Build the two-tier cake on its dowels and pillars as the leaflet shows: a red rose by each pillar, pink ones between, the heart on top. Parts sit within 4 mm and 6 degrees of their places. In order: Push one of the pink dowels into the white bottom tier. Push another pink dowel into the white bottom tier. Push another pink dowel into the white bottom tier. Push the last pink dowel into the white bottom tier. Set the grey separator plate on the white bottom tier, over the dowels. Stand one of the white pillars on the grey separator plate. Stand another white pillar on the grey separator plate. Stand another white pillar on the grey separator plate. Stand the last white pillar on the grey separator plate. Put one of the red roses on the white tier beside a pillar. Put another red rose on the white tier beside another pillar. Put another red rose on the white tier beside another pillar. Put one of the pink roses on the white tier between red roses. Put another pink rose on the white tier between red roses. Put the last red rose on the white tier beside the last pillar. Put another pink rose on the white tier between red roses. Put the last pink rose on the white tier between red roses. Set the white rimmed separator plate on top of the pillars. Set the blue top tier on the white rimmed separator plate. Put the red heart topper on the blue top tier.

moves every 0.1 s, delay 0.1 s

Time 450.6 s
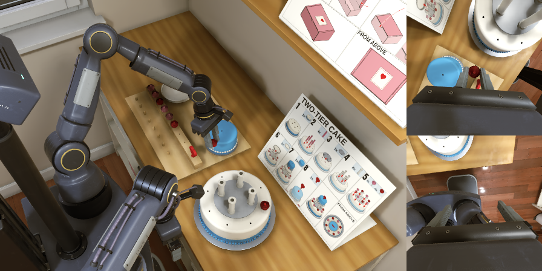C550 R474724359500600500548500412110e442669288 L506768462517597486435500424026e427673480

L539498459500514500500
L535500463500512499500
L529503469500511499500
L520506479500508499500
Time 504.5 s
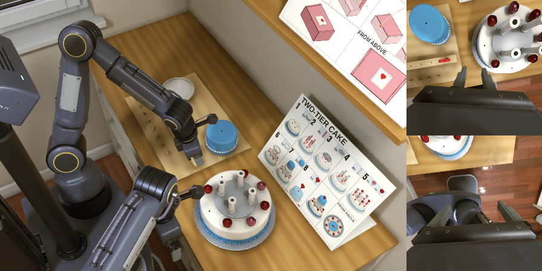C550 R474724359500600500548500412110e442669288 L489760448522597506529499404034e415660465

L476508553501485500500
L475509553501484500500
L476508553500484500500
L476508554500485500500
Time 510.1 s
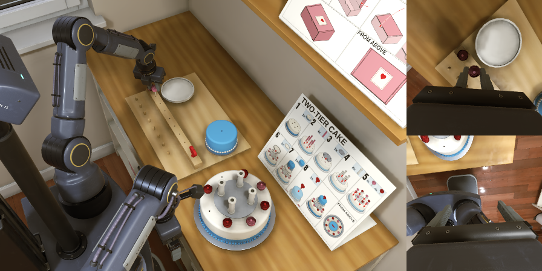C550 R474724360500600500548500412110e442669288 L446781543507598521595500470026e405672487

L521470463500510500500
L526480456500513500500e493487483
L528490452500514500508
L528495451500514500500
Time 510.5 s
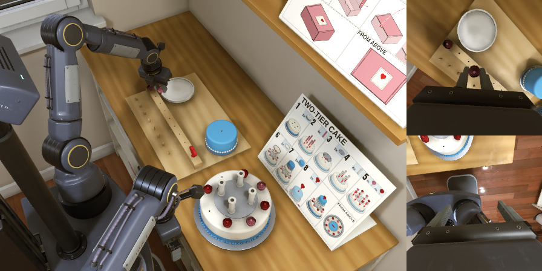C550 R474724359500600500548500412110e442669288 L457770526510597520588500453026e401664477

L529498450499514500500
L530497450499514500500
L529497452500514500500
L529498450500514499500
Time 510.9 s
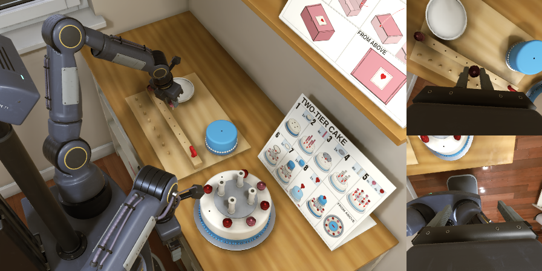C550 R474724359500600500548500412110e442669288 L470769506514597518577500436025e404662474

L529498450500514499500
L528498451499514500500
L528498451499514500500
L529498451500514500500
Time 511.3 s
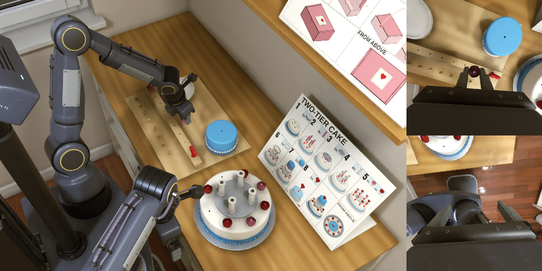C550 R474724359500600500548500412110e442669288 L482768485517597514563500422025e411662471

L529497451500514500500
L528497451500514500500
L527498452500514499500e523506496
L528498451500514499500
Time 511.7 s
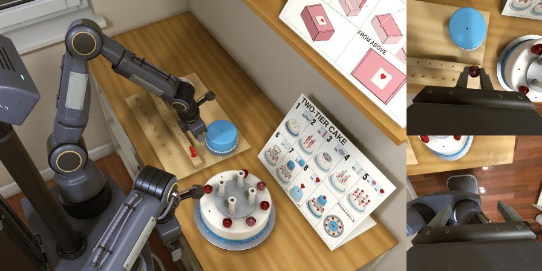C550 R474724359500600500548500412110e442669288 L495768465520597511545500411025e421663469

L528498452499514500500
L528499452499514500500
L525502456500513500500
L521504462500511499500
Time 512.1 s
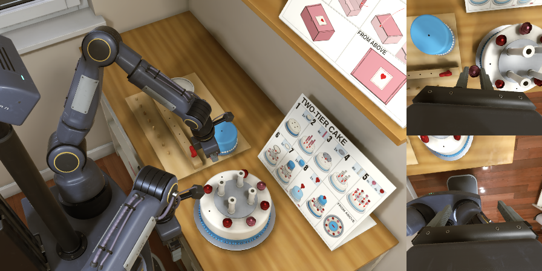C550 R474724359500600500548500412110e442669288 L507768445521598506527500404025e433667465

L514506474500507499500
L507506486500504499500
L502504495
hold
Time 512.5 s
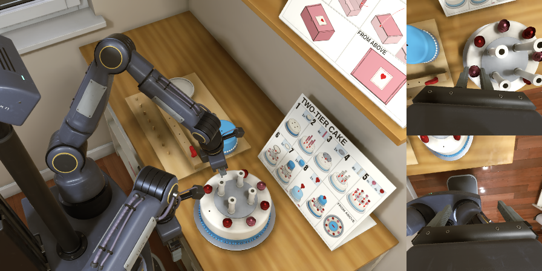C550 R474724359500600500548500412110e442669288 L511770438522597505520500402025e439669462

hold
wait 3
L498499501
hold
hold
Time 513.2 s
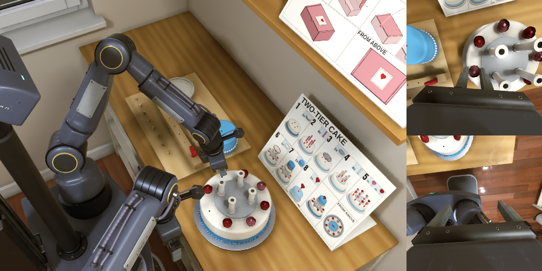C550 R474724359500600500548500412110e442669288 L511770438522597505520500402025e438669463

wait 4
L500503501
L500506501500501500500
L500508501
L499507500
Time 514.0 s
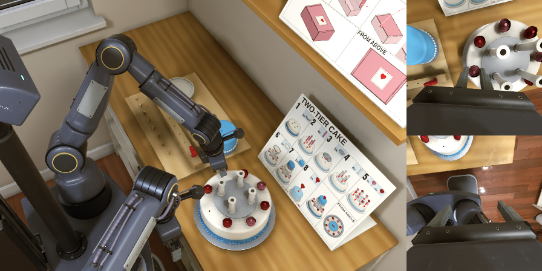C550 R474724359500600500548500412110e442669288 L511772438522597504519500402025e440670463

L499509500
L499512500
L498513500
L498510500
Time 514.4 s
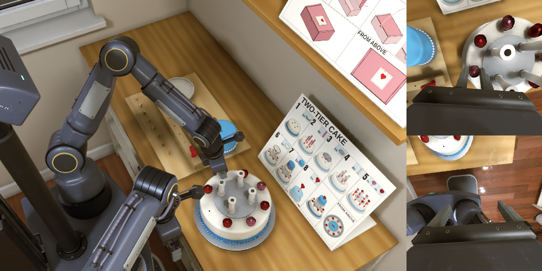C550 R474724359500600500548500412110e442669288 L511777439522597504519500402025e442672462

L499506500
hold
hold
hold
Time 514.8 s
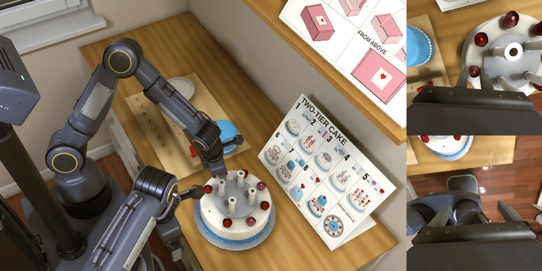C550 R474724359500600500548500412110e442669288 L511779439522597505519500402025e443672462

L499499500499500500510
L499499500499500500509
L499499500500500500500
hold
L498496500
